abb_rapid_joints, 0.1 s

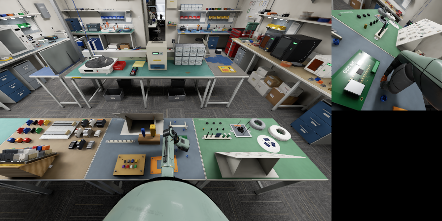R joints 2 13 79 -37 -94 91, 561 -144 27, 0 0 -100, -10 -99 0, 9, tips 19 36 149, 21 75 151, 8 52 89, -14 48 80. Torso joints 750. Base. Head 0 45. Camera 111 0 933, 71 0 -71, 0 -100 0
MoveAbsJ [2.5,13.5,79.2,-36.8,-94.1,91.1], vmax, fine, tool0;
g_MoveTo 8.7;
Set_thumb [19.3,35.8,148.7];
Set_index [20.7,75.0,150.7];
Set_middle [8.2,52.0,89.4];
Set_ring [-13.6,48.0,79.7];
Set_torso [750.4];
Set_base [0.0,0.0,0.0];
Set_head [0.1,45.0];

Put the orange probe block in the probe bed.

MoveAbsJ [2.5,13.4,79.3,-36.8,-94.0,91.2], vmax, fine, tool0;
g_MoveTo 0.0;
Set_thumb [20.3,42.8,146.7];
Set_index [22.7,66.0,147.7];
Set_middle [8.2,52.0,85.4];
Set_ring [-13.6,48.0,76.7];
Set_head [0.1,45.1];
